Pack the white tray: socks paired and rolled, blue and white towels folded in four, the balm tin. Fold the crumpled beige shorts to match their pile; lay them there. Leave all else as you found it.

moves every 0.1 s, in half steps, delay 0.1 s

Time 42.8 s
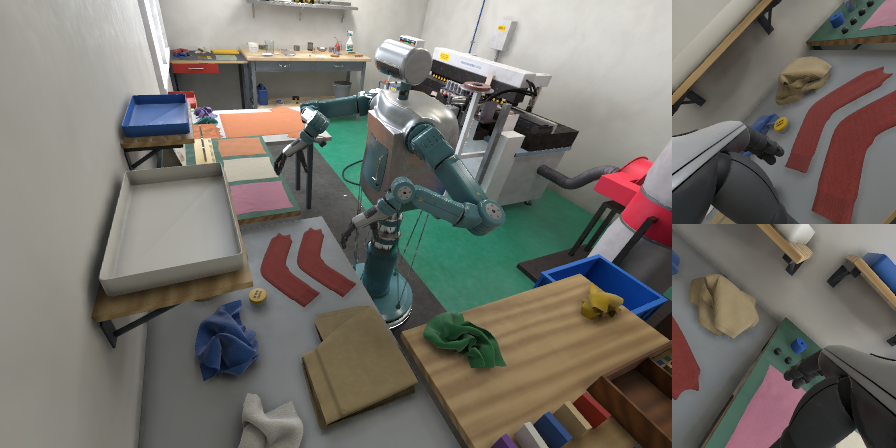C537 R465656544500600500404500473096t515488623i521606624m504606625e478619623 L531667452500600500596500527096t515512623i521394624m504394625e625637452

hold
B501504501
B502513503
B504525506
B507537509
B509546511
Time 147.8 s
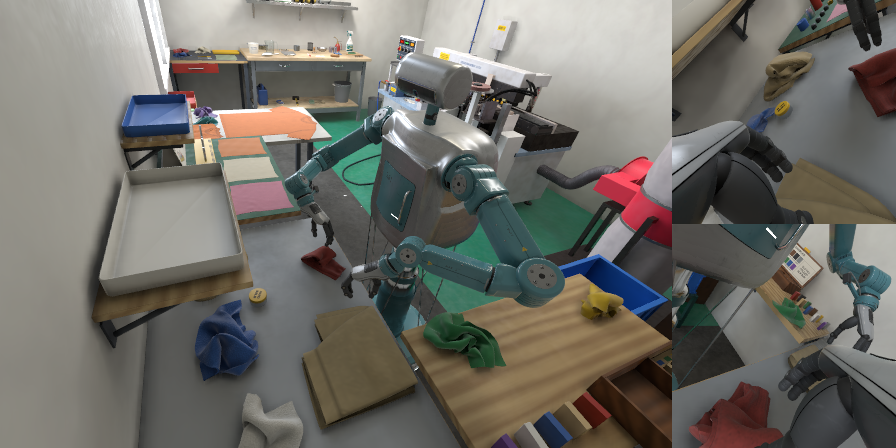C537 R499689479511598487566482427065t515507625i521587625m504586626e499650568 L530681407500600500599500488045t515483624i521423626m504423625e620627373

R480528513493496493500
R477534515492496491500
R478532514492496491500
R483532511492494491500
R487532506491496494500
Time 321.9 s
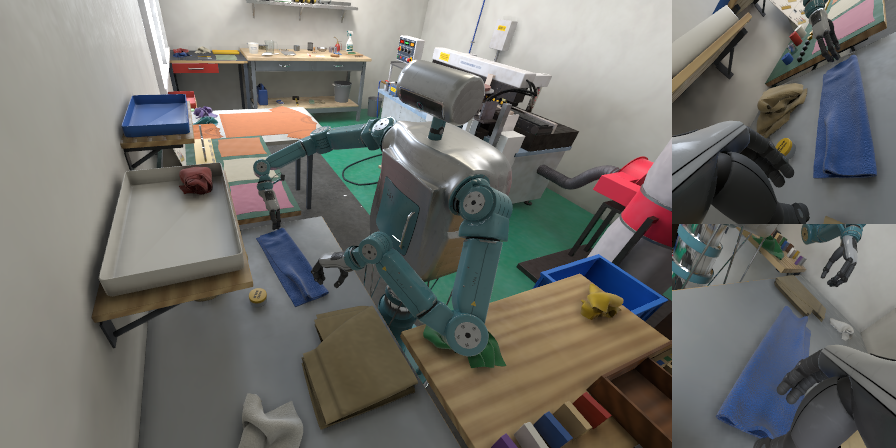C537 R450700514502600496539495408052t515513624i521581626m504580625e495629565 L505677415494600502590507458030t515476624i521431625m504431625e583657361

R498506489500494500500 L477526527499534498500
R498506489500496500500 L477526527499534498500
R496506491500496500500 L480528528499534498500
R498506489500494500500 L480530528499534498500
R498506489500494500500 L480530525499536498500
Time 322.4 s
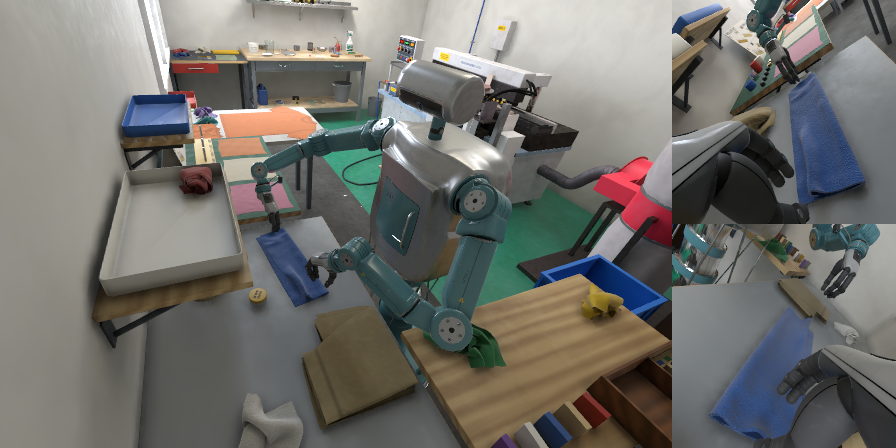C537 R449702511502600495543495410052t515513624i521581626m504580625e493631561 L500685423496600502573504431030t515476624i521431625m504431625e574656364

R499504491500496500500 L480530525501536497500
R499504491 L482532524502532499500
R498504494500498500500 L484534523500520500500
R499502496500496500500 L485534522
L485536522
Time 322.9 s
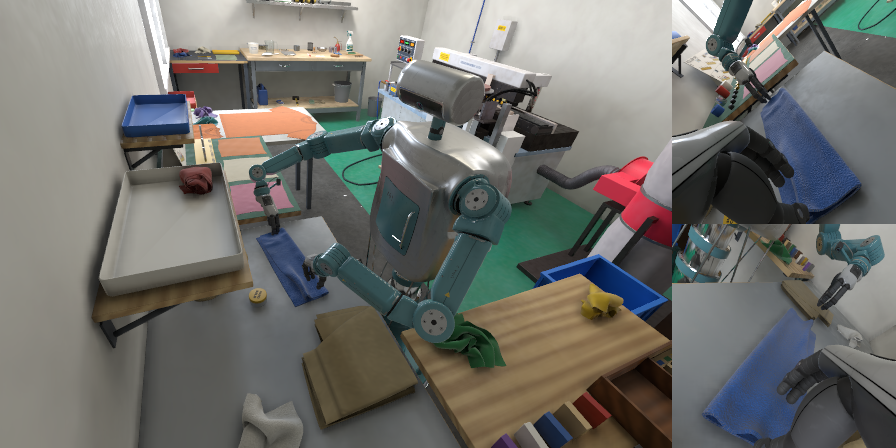C537 R449703509503600496546495411052t515513624i521581626m504580625e492632559 L495694429498600503555503417030t515476624i521431625m504431625e567657369

L487538520
L487540520
L488538518
L493524512
L498508504
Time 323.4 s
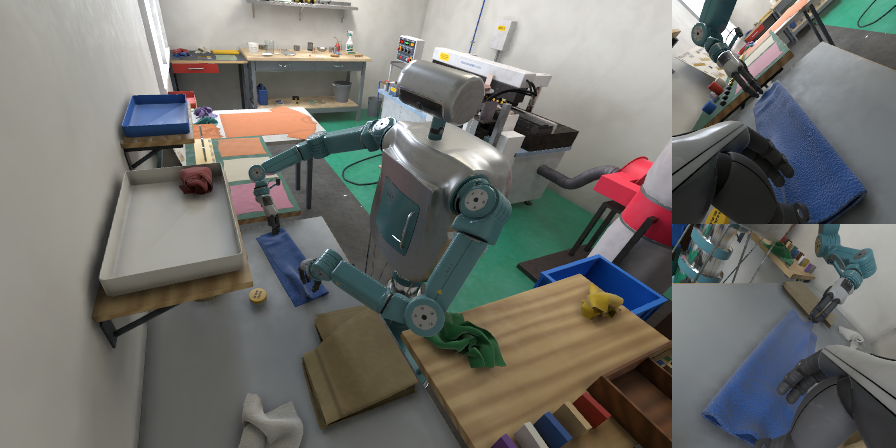C537 R449703509503600496547495412052t515513624i521581626m504580625e492632559 L492703434498600503555503417030t515476624i521431625m504431625e565660374

hold
hold
R501510497 L503508505
R502520496 L506516508
R502522496 L507518510
R501520497 L506518508
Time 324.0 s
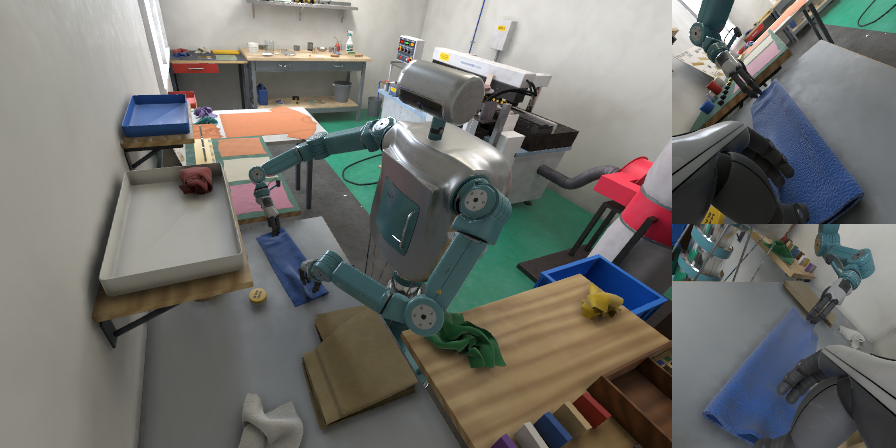C537 R449706508503600496547495412052t515513624i521581626m504580625e492633557 L493705435498600503556503417030t515476624i521431625m504431625e566661375

R501518497 L504518507
R501516497 L502516503
R502514499 L501514502
R500514500 L500512500
R498512501 L500512500
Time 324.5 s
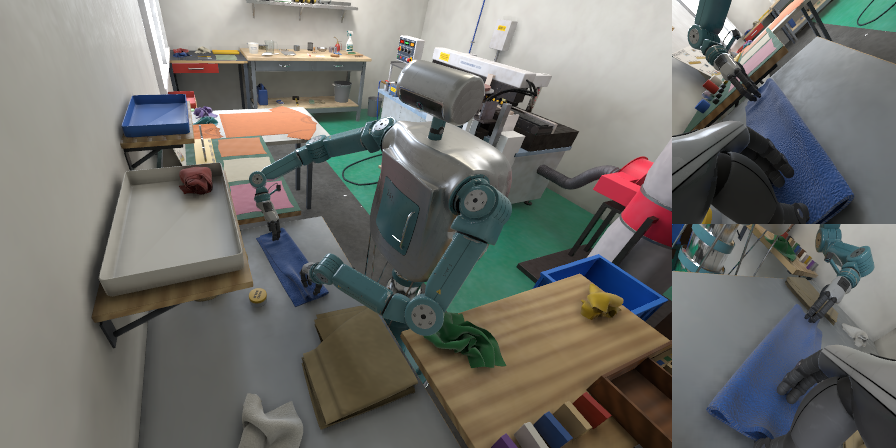C537 R449710508503600496547495412052t515513624i521581626m504580625e492635555 L493710436498600503555503417030t515476624i521431625m504431625e567662377

R500510500 L500512500
R500510500 L500510500
R500510500 L500510500
hold
Lt500500501i501500501
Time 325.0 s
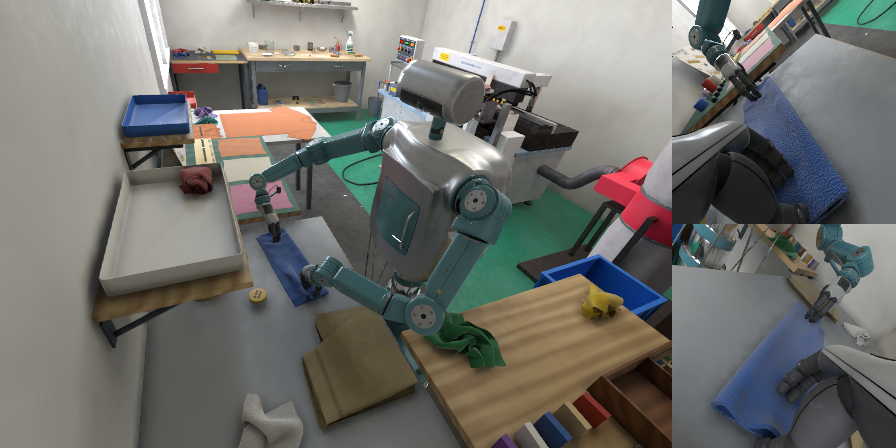C537 R449712508503600495547494412052t515513624i521580625m504580625e492636554 L493711436498600503556504417030t515476624i521431625m504431625e567662377

hold
hold
R502506499t500503500i500497499m500498500 Lt500497500i500503500m500502500
R502506496t500506500i500495500m500495500 Lt500494500i500506500m500504500
R502506496500500500500i500495500 Li500506500
R502506496t500505500i500495500m500496500 Lt500494499i500507499m500505500
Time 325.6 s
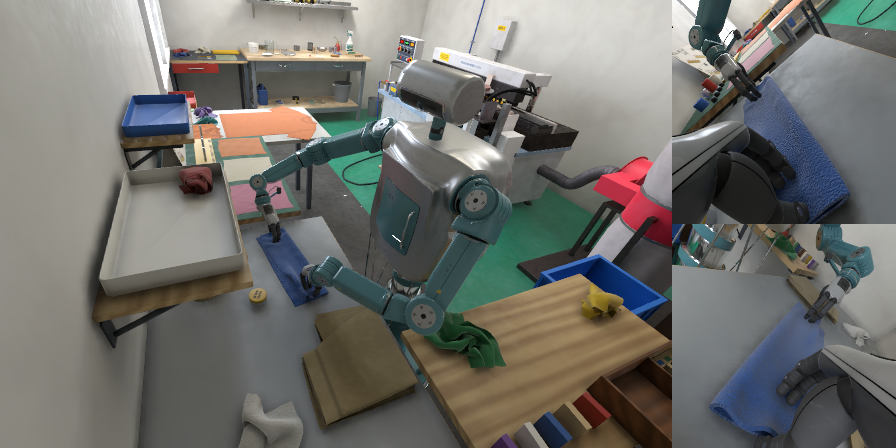C537 R450712507503600494547494412044t515518624i521576625m504576625e492637554 L493711436498600503556504417023t515473625i521435626m504434625e567662377

R502506496t500504500i500495500m500496500 Lt500494499i500507499m500505500
R502506496500500500500m500496501 Li500507499m500505500
R502506496t500503500i500496500m500497501 Lt500495500m500505500
R502506496499500498500t500504500i500496500m500496501 Lt500495500i500506500m500506500
R502506496i500496500m500496500 Lt500499500m500506500
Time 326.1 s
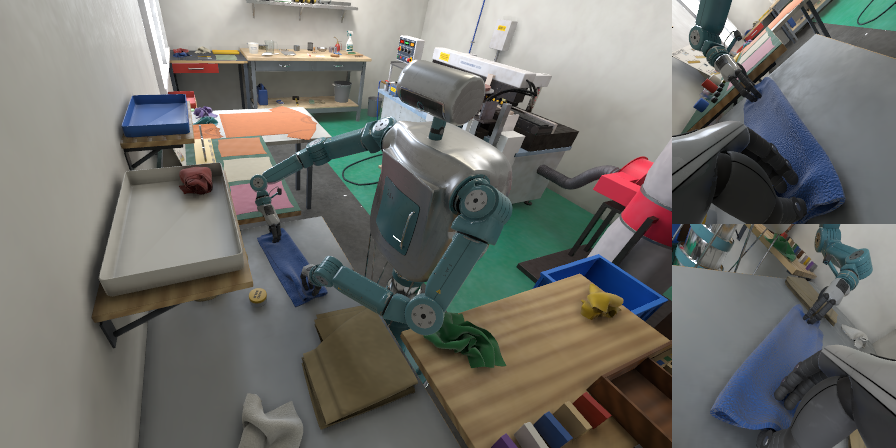C537 R450712505503600493547492412033t515522624i521570625m504570625e492637554 L493711436498600503556504417014t515470625i522441626m504439626e567662377

R502506496499500498500t500504500i500496500m500496500 Li499506499m500506499
R502506496499500498500t500504500i500496500m500496500 Li499508499m500507499
R502506496497500499500t500504500i500496500m500496500 Lm500507499
R502506496496500498500t500504500i500496500m500496500 Li500507499
R502506496496500498500t499504500i500496500m500496501 Li500507498m500507499
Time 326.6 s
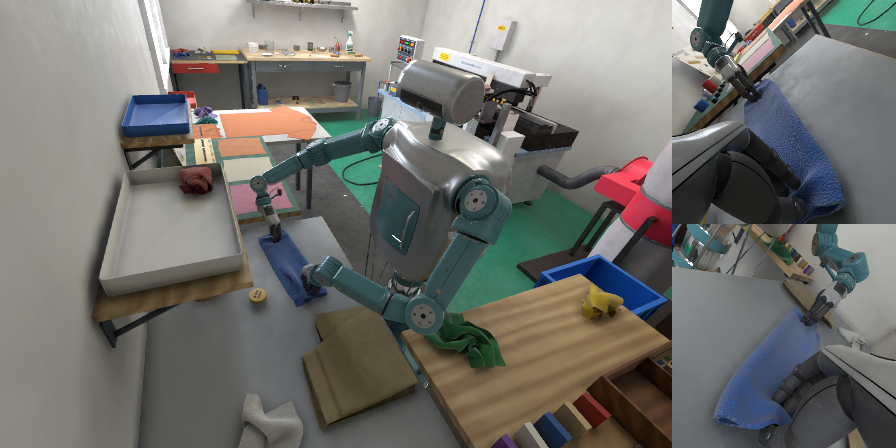C537 R451712504505599490547489412023t516527624i521565625m504564625e492638553 L493711436497600503555504417009t515470625i521448626m504446626e567662377

R504506495495500496500t500505500i500495500m500496501 Lt501491498m500504498
R504506495495500496500t500505500i500495500m500495500 Lt502478494i498513495m500507496
R502508496495500496500t500506500i500494500m500495500 Lt504468487i497519490m501510493
R501508497496500498500t500506500i500494500m500494500 Lt504467485i498522489m501511494
R502508499t500506500i500493500m500495500 Lt505467485m501511495
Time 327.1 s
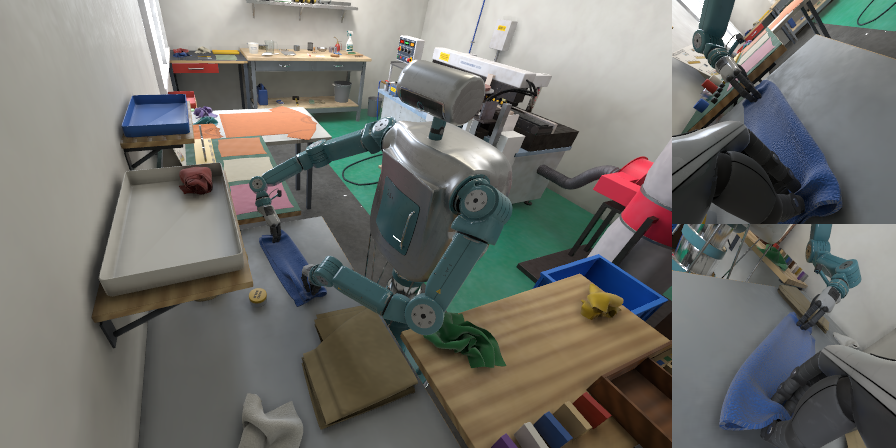C537 R452712503507599486546484413013t516531625i521560626m504559626e492639552 L493711436497600503555504417001t515466624i521450625m505450624e567662377

Rt499507499i500492499m500494499
Rt500508499i500491499m500493499 Li497523488
Rt500510497i499491497m500496498 Lt504467485
Rt502523492i498483493m500492496
Rt503534486i497476489m500487494
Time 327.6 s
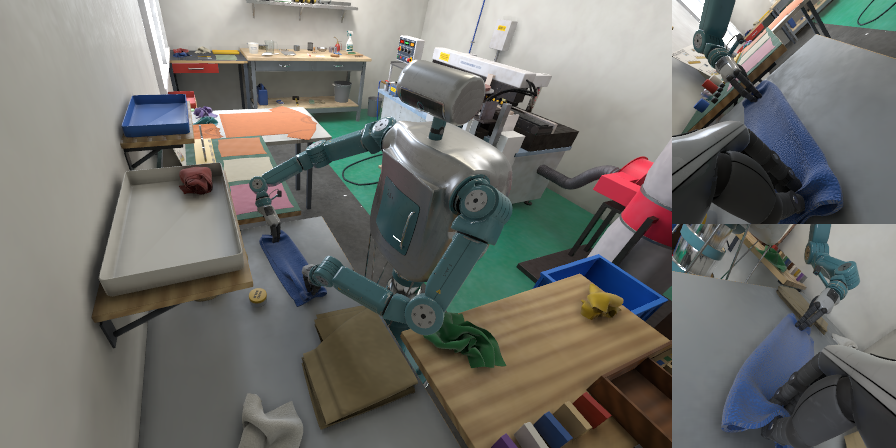C537 R452712502507599485546483413007t516534625i521556627m504556626e492639552 L493711436497600503556504417000t515466624i522450625m507451624e567662377

Rt504536484i498475488m501486494
Rt503534484
hold
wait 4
L503500498
L503494498
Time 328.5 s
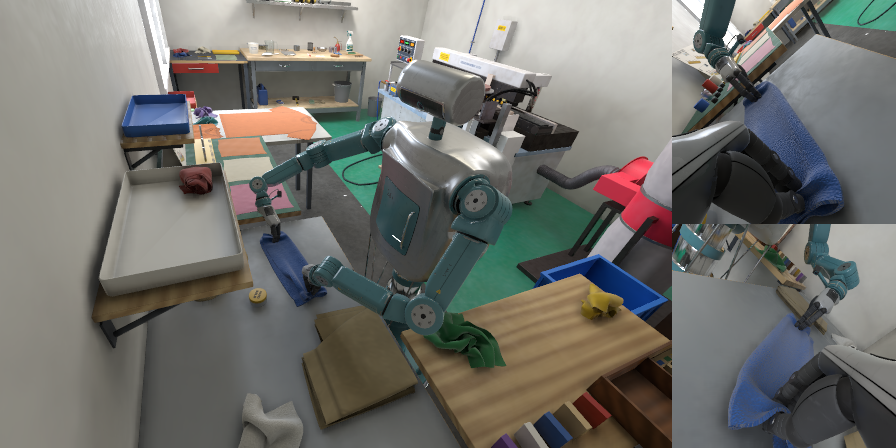C537 R452712502507599485546483413004t517537625i521555626m505555626e492639552 L493711436497600503556504417000t515466624i522450625m507451624e567662377

L502488496
L501482494m498509495
L500478493
L500478493
L497478492
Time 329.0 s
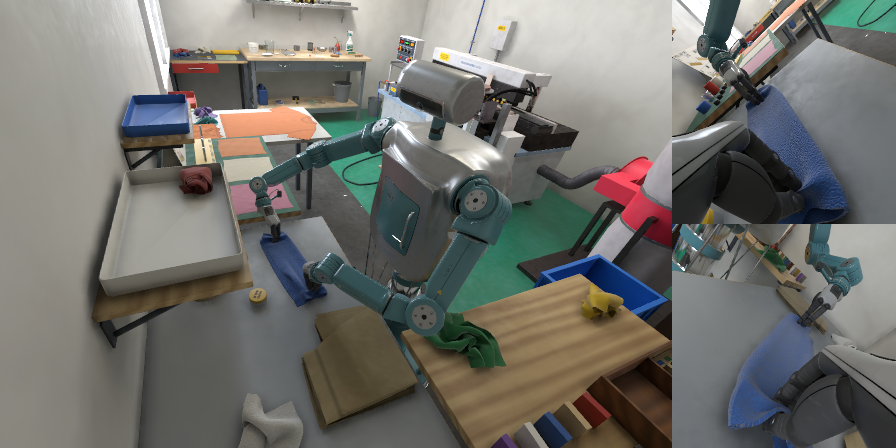C537 R452712502507599485546483413004t517537625i521555626m505556626e492639552 L493707436498600503555504417000t515465624i522450626m506451625e567661375

Ri498475488 L497476492i496524488m499510495
L496474491
L496474491t504467485
L497484492
hold
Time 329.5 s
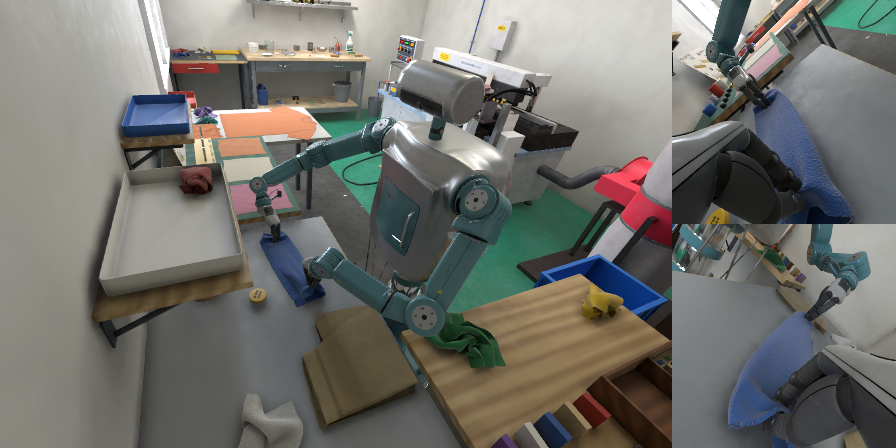C537 R452712502507599485546483413004t517537625i521555626m505555626e492639552 L493700435497600503555504417000t515466624i522450625m508451625e565660374

hold
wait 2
L499498496494500506500
L499494498492500513500
L500492500489500517500
L500490500487500520500
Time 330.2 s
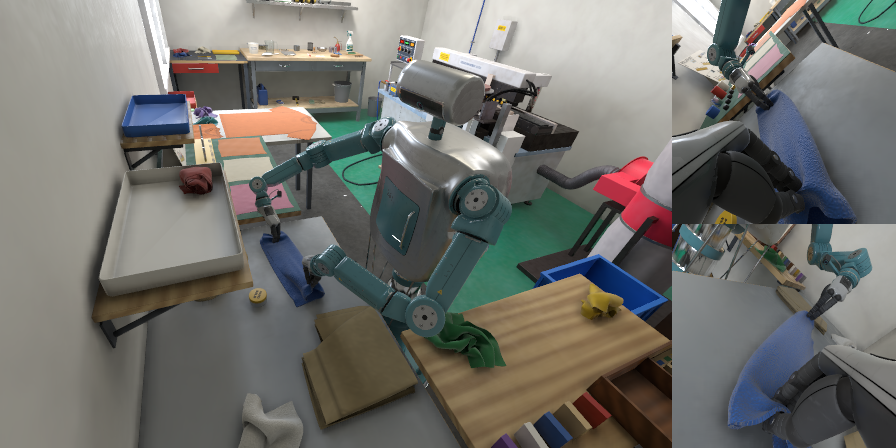C537 R452712502507599485546483413004t517537625i521555626m505555626e492639552 L492699435491600500555505417000t515465624i522450625m508451625e566660374

L498490501485500524500m497510494
L498490501482498527500
L498490504483498528500
L498488504484500527500
L499490503485500524500
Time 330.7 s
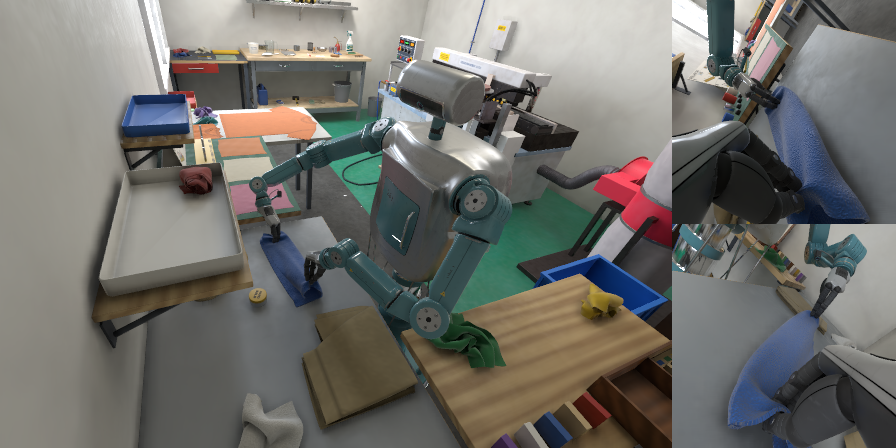C537 R452712502507599485546483413004t517537625i521555626m505555626e492639552 L491696436469594487554506416000t515466624i522450625m508451625e571663374

L497490502485500524500
L498492504488500522500
L499494503489500517500
L500496500494500509500
hold
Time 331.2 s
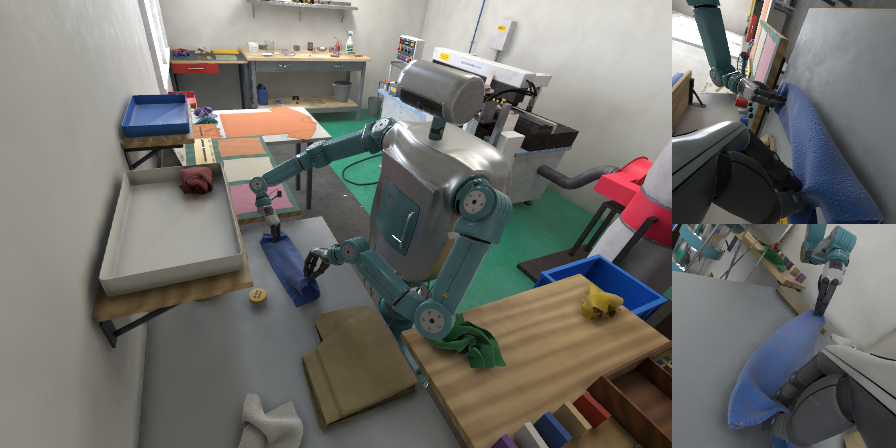C537 R452712502507599485546483413004t517537625i521555626m505555626e492639552 L490694437453585477553507415000t515466624i522451625m508451625e574665376

hold
hold
L498500497498498501500
hold
hold
hold
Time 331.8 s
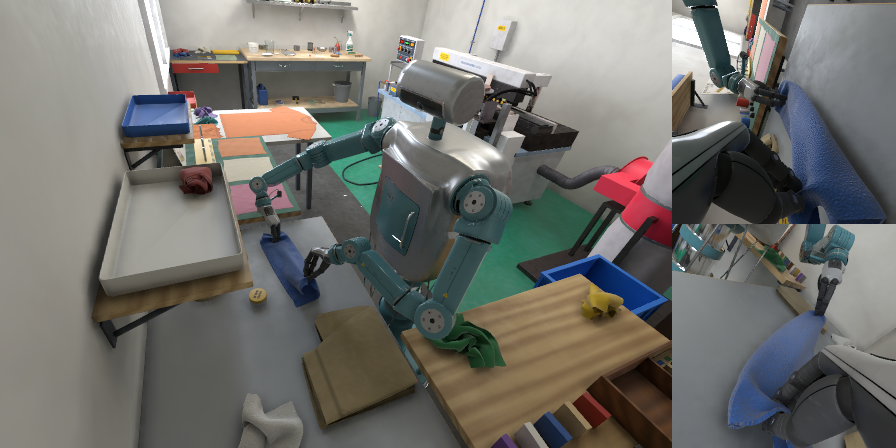C537 R452712502507599485546483413004t517536625i521555626m505556626e492639552 L490694437452585477553507416000t515465624i522450625m508451625e574665376

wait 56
L489504491498500504500
L478510485494500506500
L476516482496500508500
L480516484496500508500
L486518486494500509500
